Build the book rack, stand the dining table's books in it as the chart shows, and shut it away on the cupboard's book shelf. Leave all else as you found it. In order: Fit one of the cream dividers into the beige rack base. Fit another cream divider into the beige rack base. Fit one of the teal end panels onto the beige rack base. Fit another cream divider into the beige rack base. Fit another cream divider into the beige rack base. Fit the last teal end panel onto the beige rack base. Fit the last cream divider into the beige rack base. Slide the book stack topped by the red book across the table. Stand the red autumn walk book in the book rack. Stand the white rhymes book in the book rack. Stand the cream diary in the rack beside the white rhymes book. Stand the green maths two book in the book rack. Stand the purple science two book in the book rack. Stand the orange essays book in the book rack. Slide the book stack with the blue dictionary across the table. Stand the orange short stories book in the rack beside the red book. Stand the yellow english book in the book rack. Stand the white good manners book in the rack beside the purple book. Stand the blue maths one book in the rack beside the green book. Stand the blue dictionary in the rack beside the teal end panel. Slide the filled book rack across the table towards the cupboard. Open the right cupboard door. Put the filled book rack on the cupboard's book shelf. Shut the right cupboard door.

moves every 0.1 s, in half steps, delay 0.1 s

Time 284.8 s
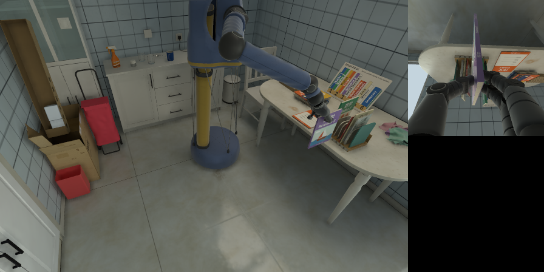C540 R682686519560573533457494590003t500487676i515513678m485513678e529576505

hold
R498494503
hold
R514486515
R547470535
R565466548503502499500m500482491
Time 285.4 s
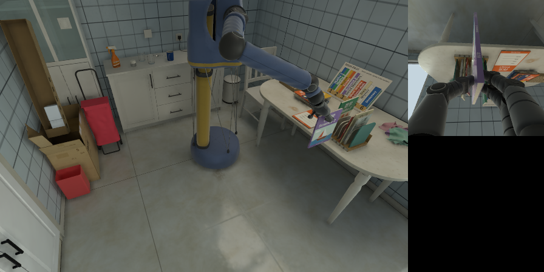C540 R684684521560573533457494590003t500487676i515513678m485513678e530576504

R563474543
R551486531501504498500
R544490527
R543494529500504500500
R545496530500506500500
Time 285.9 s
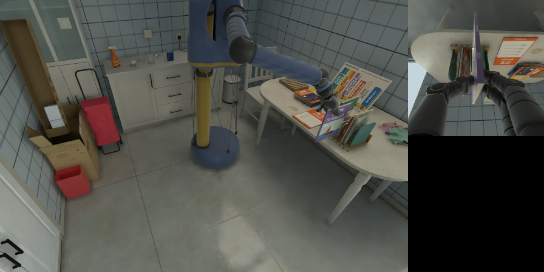C540 R699681530560573533459493591003t500487676i515513678m485513678e541580503

R551502531499506502500
R552508534498506503500
R556512536498508503500
R556512536498508503500
R548508529498508503500
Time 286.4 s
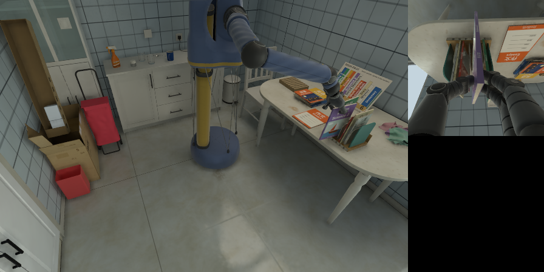C540 R713684539560575528465493593003t500487676i515513678m485513678e555585503

R534502521498506503500
R522498515498502503500
R519498511498502503500
R514498508498502503500
R510500506
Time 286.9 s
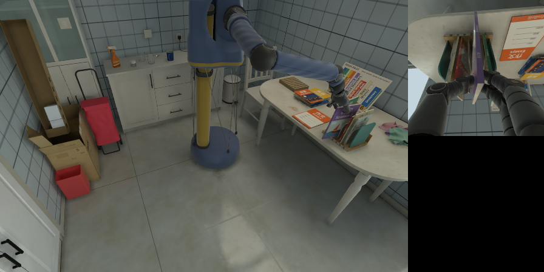C540 R721685543558578525469493595003t500487676i515513678m485513678e567588504

hold
hold
hold
hold
R498500503499500502500t500510496i500492497m500491497
Rt500501500i500499500m500499500
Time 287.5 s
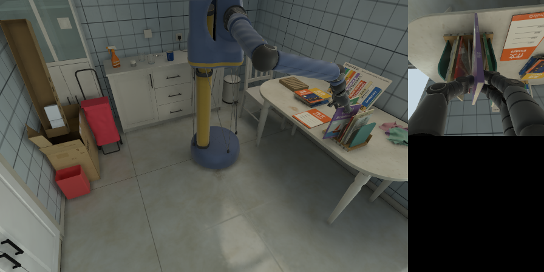C540 R722686543557578525469493595003t500487676i515513678m485513678e569589504

Rt500498500i500501500m500501500
Rt500497500i500502500m500502500
Rt500497499i500503499m500503499
Rt500492500i500508500m500508500
Rt500492500m500510500
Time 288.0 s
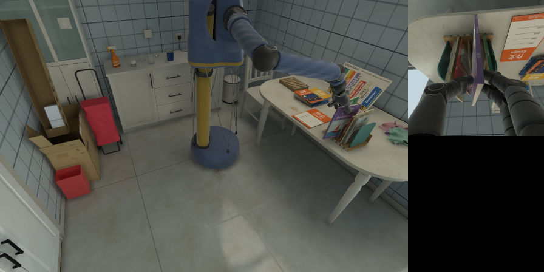C540 R722686543556579524469493595009t500484676i515515678m485515678e569589504

Rm500510500
Rm500507500
Ri500501500m500502500
R478498494t500499501m500498501
R441500478
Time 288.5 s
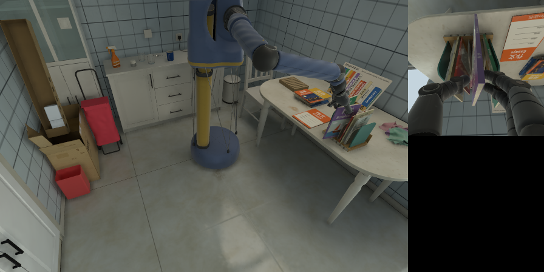C540 R722686543556579524469493595026t500476676i515522678m485526678e569589504

R411504466501500498500t500504500i500495500m500495500
R403510464502498497500t500505500m500494500
R424536471502498492500t500505500i500495500m500494500
R459572486504496481500t500505500i500495500m500494500
R483598497505496475500t500505500i500495500m500494500
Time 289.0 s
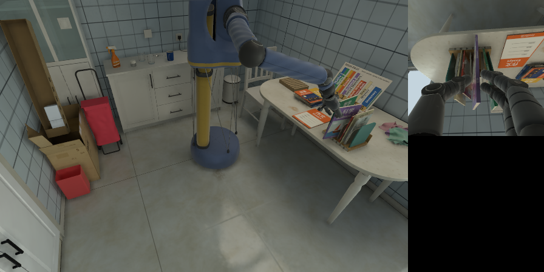C540 R704690535559577525468493594017t500480677i515518678m485520678e552584503

R491604500504496472500t500505500i500495500m500494500
R490602501505496471500t500505500i500495500m500494500
R486604501505496471500t500505500i500495500m500494500
R486594501504496472500t500505500i500495500m500494500
R490580501502498476500t500502499i500498499m500498499e552554506
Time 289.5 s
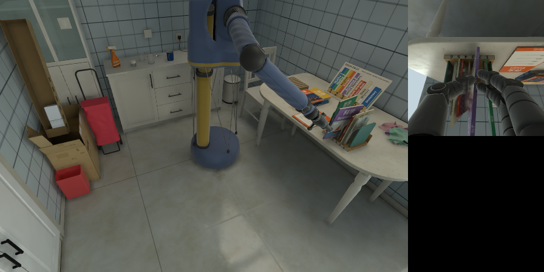C540 R701716535573561532463496593001t500488677i515511678m485511679e555590503

R494562503502498480500t500509496i500493497m500493497e551550508
R498542503502498488500t500516492i500487494m500487494e542542507
R495528502502500492500t500520490i500484493m500484493e527530506
R498512503t500512494i500490495m500490495
R497502501t500506497i500495498m500495498
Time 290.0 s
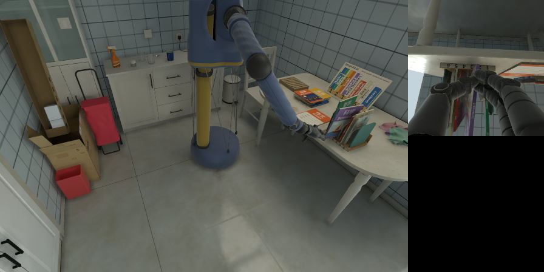C540 R700732534580549535461499592000t500495674i515505676m485504677e564599504

Rt500499500i500500501m500499500
Rt500497501i500502501m500502501
hold
Rm500501500
hold
R503500504
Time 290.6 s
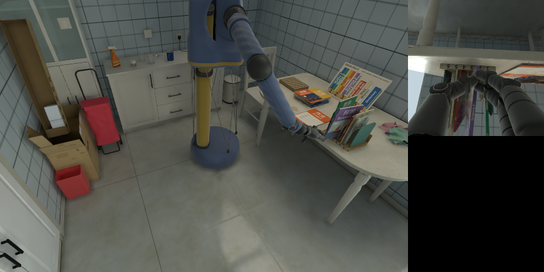C540 R700732534581548534461500592000t500492675i515506677m485506677e565600505

R518522505t500501500i500499500
R535540508m500499500
R548532513
R553510516
R554496519
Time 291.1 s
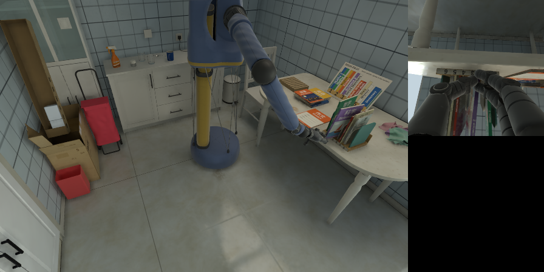C540 R706739536581548535461499592000t500493675i515506678m485506677e572606506

R552494518
R548494516
R544496516
R529496510
R515496506e522508506
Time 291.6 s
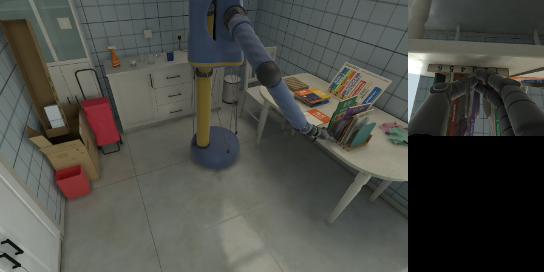C540 R720739540581548535461499592000t500493675i515506678m485506677e579611509

R505496503
hold
hold
hold
R483494497t500499500i500501500m500501500
R466488495t500498501i500502500m500502500
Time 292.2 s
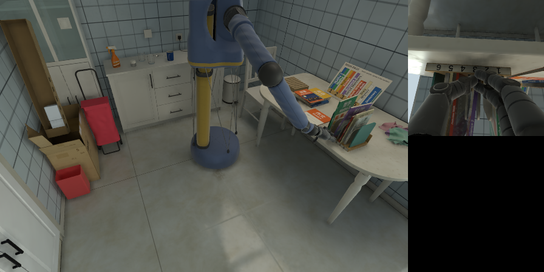C540 R722739540581548534461500592000t500493675i515506678m485506677e582611509

R442470502498500503500t500488501i500512500m500512500
R426456518494498510500t500485500i500516500m500516500
R418458539492498518500t500477501i500526501m500526501
R418468560489498524500t500474501i500529501m500529501
R421476570489498528500t500470500i500530500m500531500
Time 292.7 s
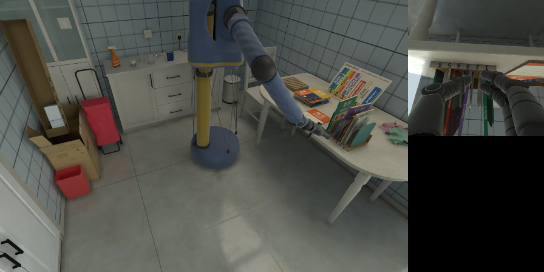C540 R707732543577555533461500592024t500476676i515523678m485523678e569601505

R423478571489498528500t500469500i500530500m500530500
R421478570489496528500t500470500i500529500m500529500
R420478569489496528500t500475500i500525500m500524500
R421478570488496530500t500473499i500527499m500527499
R425480572490498531500t500476497i500522497m500522497
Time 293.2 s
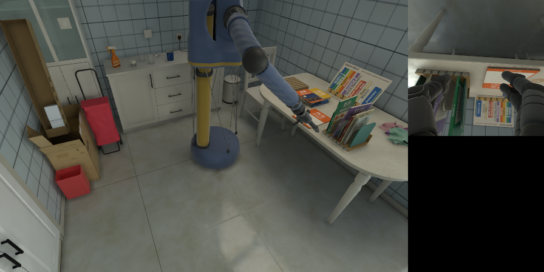C540 R688728558563572527460501592110t500433677i515566679m485565679e557591503

R441480579489498533500t500473490i500527490m500527490
R467482583487496536500t500475485i500526485m500527485
R506490579485496535500t500480487i500521487m500522487e605530509
R542494572486498533500t500492494i500512492
R567496565487498532500t500496497
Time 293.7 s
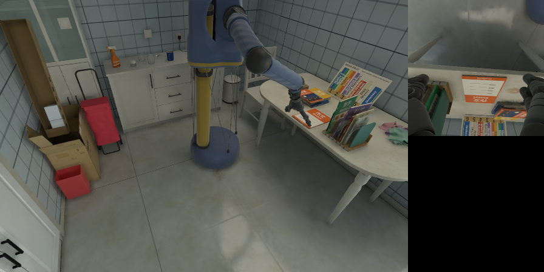C540 R673724579539590518457500590152t500390664i515609666m485609666e565593504

R578498562488498530500t500498498
R580500557487498527500
R580498557488500525500
R579498556488500525500
R572500552489500524500
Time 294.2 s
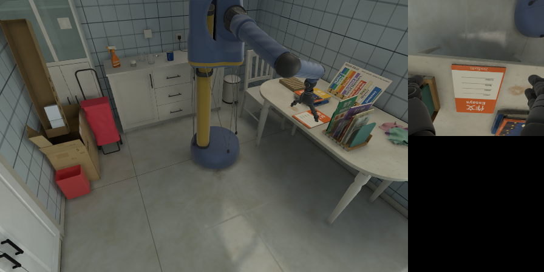C540 R691725593516598509456499590152t500385660i515613663m485614663e605602515

R560500545489498519500
R543498533492498514500
R528498523495500509500
R514498512
R506496506497500501500
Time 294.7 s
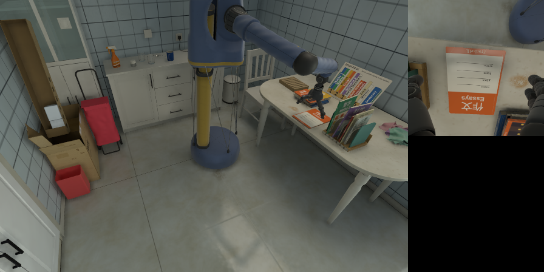C540 R705726603500600502455498589152t500385660i515614663m485614663e631605530

hold
R501498503
hold
hold
hold
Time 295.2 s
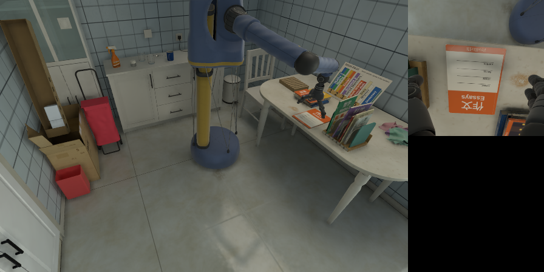C540 R706726604500600501455499589152t500385660i515614663m485614663e633605532

R526530515
R554564526
R563580531499500502500
R552576525
R531560515
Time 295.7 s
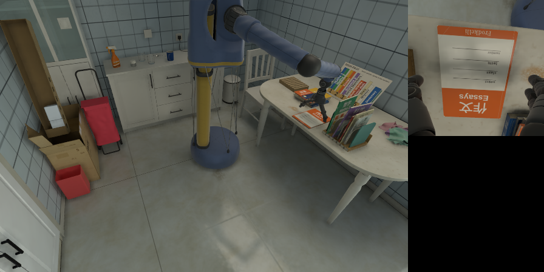C540 R716739608498600501455498590152t500385660i515614663m485614663e641612540

R508546507
R499524502
hold
hold
Rt500504504i500496503m500496502
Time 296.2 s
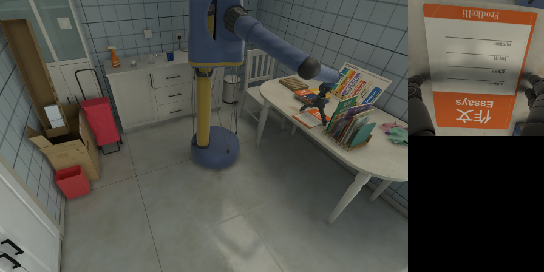C540 R719748609499600501455499590152t500385660i515614663m485614663e644617544

Rt500512510i500488509m500488509
Rt500513510
Rt500514509i500488508m500487509
Rt500504502i500497501m500497501
R496500503500502500500t500506503i500495502m500496502
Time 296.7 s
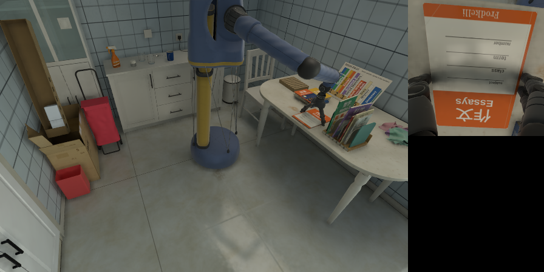C540 R719747609500600501455499590152t500397670i515602672m485602672e644617544

R495502502500500500500t500506503i500496502m500496502
R473498499500494500500
R446498495500490500500e474494474
R418498491500482500500m500498501e460490461
R412500489500476500500
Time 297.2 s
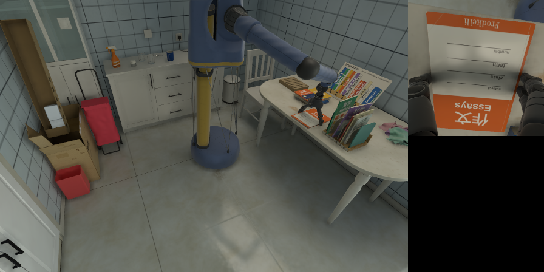C540 R712747608500600501451499587152t500397670i515601672m485600672e641616541

R437500494499468502500
R470500499499464502500
R489500503499462502500
R492500502499460502500i500494503
R492500502500460500500
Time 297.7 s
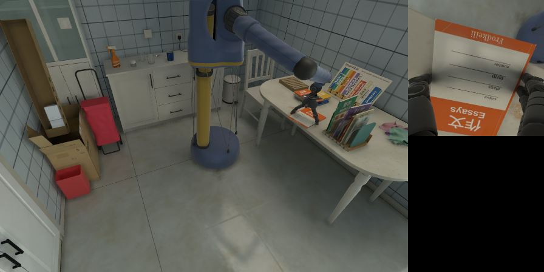C540 R702747607500600500428499570152t500397670i515604670m485600672e635614536

R493500501500460500500
R493500501500458500500
R495500504500458500500e509492505
R495500504500458500500i500492504m500499500
R495500504500458500500
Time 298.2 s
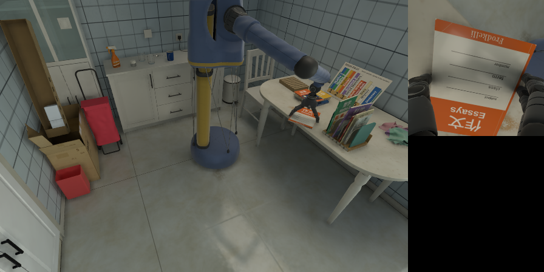C540 R701747607499600500409499541152t500397670i515604670m485600672e636613535

R492500502500460500500
R492500502498460499500
R495500502498458499500
R496500503500458500500
R496498503500460500500
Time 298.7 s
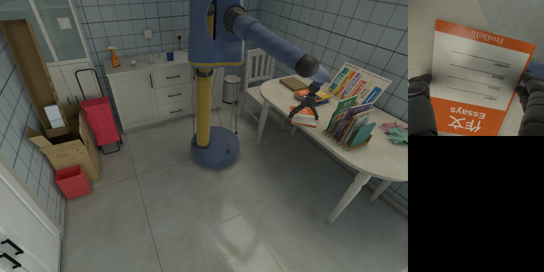C540 R700747608500600500400500508152t500397670i515604670m485600672e636611536

R496500503500460500500
R495500504500460500500e507492504
R494500503500458500500
R495498504500458500500
R496500503500458500500
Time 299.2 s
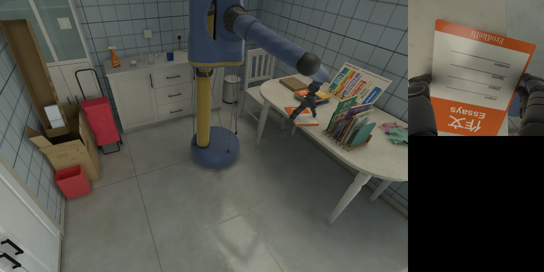C540 R699747608500600500403500477152t500397670i515604670m485600672e638609536

R496500503500460500500i500490504m500500501
R495498502500460500500
R495498504500458500500
R495500504500458500500t500505503i500491505m500497501
R495500504499462502500
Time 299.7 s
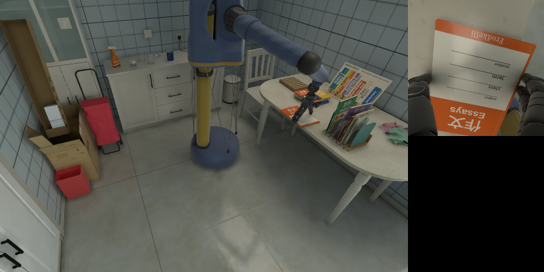C540 R698747608500600500418500442152t500397670i515604670m485601672e638607536

R494498503499466502500e509492505
R496498503500476500500
R499498502498486499500
hold
R497500501500496500500
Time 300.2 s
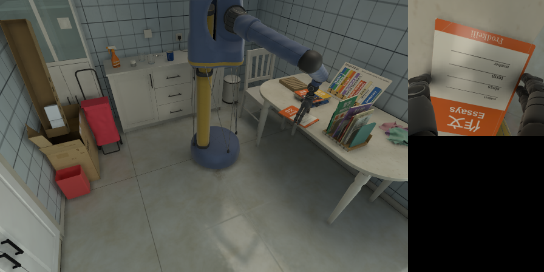C540 R698747609500600499431500427152t500396670i515603671m485599673e639606537

hold
hold
R497500501500482500500
R496500503500468500500
R496498503500460500500t500507504m500500499
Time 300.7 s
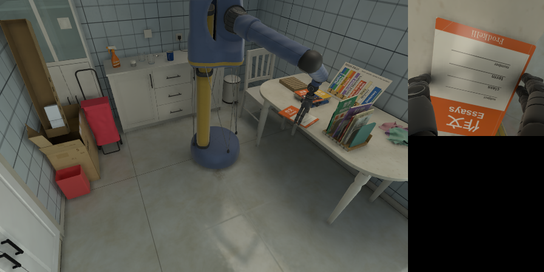C540 R698747609500600500435500424152t500396669i515603671m485599673e639605537

R496498503500460500500
R496500503500460500500
R495500504500460500500
R496498503498464499500e509490505
R496498503498470499500
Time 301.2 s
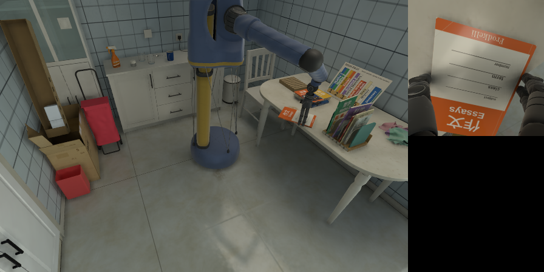C540 R697747609500600500464500407152t500396670i515604671m485600671e640604537

R496500503500478500500
R496500503499484502500m500499501
hold
R499498502500494500500
hold
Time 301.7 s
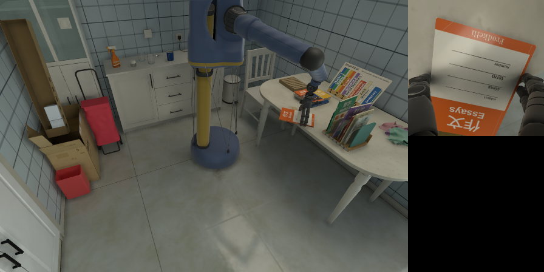C540 R697747609500600500479500402152t500396670i515604671m485600672e641602537

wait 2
Rt500503501i500495502
Rt500501500i500500501m500499500
Rt500499499i500501499m500502499
Rt500497499i500502498m500504498
Rt500496498i500503497m500505497
Rt500492493i500507494m500509494
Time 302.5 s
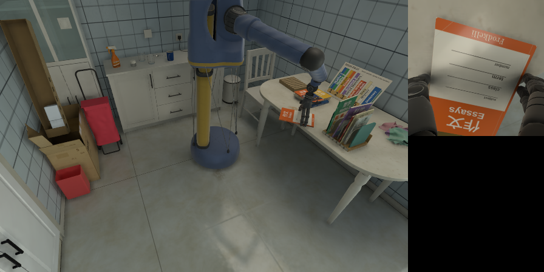C540 R697747609500600500481500402152t500394668i515605669m485602671e641602537

Rt500492493i500508494m500509494
Rt500495495i500505496
Rm500503497
Rm500502498
Rm500501499
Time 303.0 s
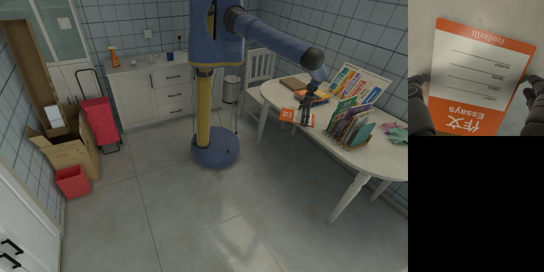C540 R697747609500600500481500402152t500386661i515613663m485612664e641602537

hold
R495478502t500510508i500492506m500491507
R488442500502502497500t500513510i500488509m500488509
R477430496509506492500t500514510i500489508m500487509
R460450489518510485500t500513508i500486508m500487508
R448476487524514482500t500512506i500487508m500488507
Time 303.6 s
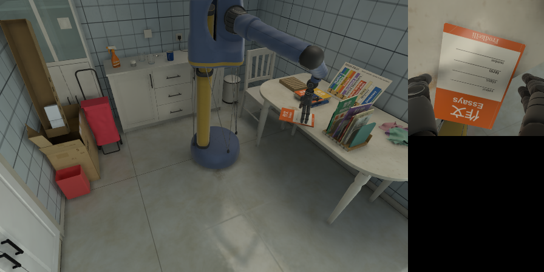C540 R695738609503600503479503402152t500398670i515603671m485602671e635598532

R443484486526516478500t500510504i500489506m500489505
R442488485527516476500t500507502i500490503m500489502
R442488485529516477500i500488501m500488501
R441488487529516477500t500503500i500488500m500488500
R441486487529516477500t500506500i500489500m500489500
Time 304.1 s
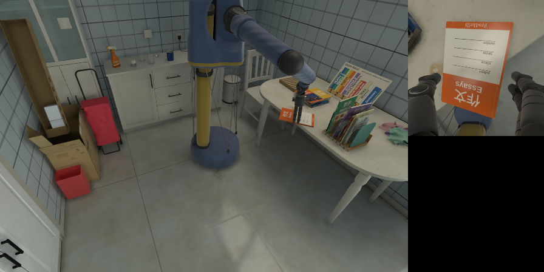C540 R682734606523595523469529409149t500412677i515584679m485583678e601598513

R441488487527516476500t500510500i500489500m500489500
R441488487527516476500t500510500i500489500m500489500
R441490487527516476500t500509500i500489500m500489500
R441490487530516476500t500508500i500489500m500489500
R446490486526516478500t500508500i500489500m500489500
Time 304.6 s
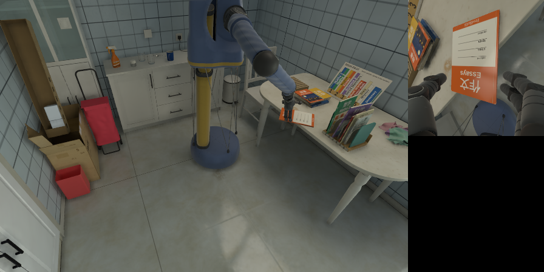C540 R669730603542583537465553422121t500424677i515568678m485566678e569596505

R454490488522514481500t500509500i500489500m500489500
R463494493516510484500t500509500i500489500m500489500
R472496496511508488500t500510500i500489500m500488500
R482496499508504493500t500510500i500488500m500488500
R491496500505502496500t500510500i500488500m500488500
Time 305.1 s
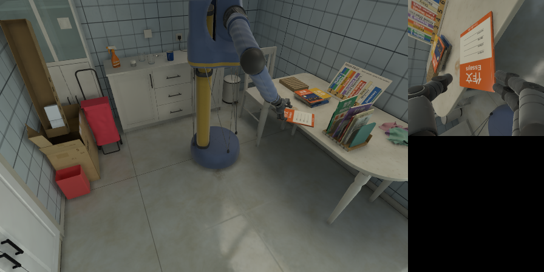C540 R658728600560566546467572439087t500439677i515549678m485547678e555593503

R495498502t500509500i500488500m500488500
Rt500510499i500487499m500488499
Rt500511499i500494499m500494499
Rt500512500i500494500m500495500
Rt500512500
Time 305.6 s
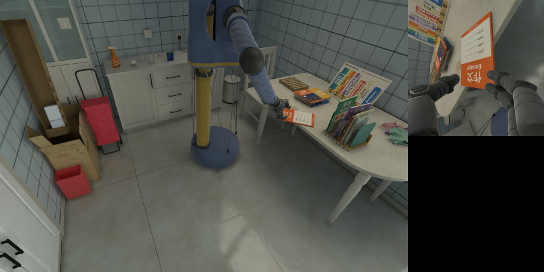C540 R656728600561564547468574441056t500453677i515532678m485531678e554592503

Rt500512500
Rt500505499i500495499m500495499
R499498502t500503500i500499500m500500499
Rt500502500m500501500
hold
hold
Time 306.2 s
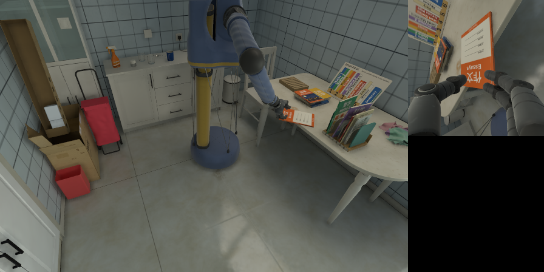C540 R657728600561564547468574441035t500469677i515527678m485527678e555593503

hold
R490510510508510491500
R479522518517518482500
R471528523521522480500e551554508
R472526521519522479500
R474524522520522477500
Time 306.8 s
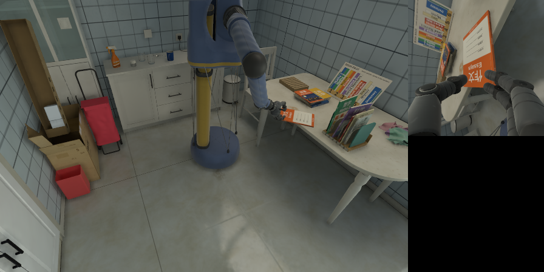C540 R653732603571554546469582452035t500470677i515527678m485528678e560599504

R471526523520522477500
R471528523520524477500
R473528524520524477500
R475526525520524477500
R478524522517522478500
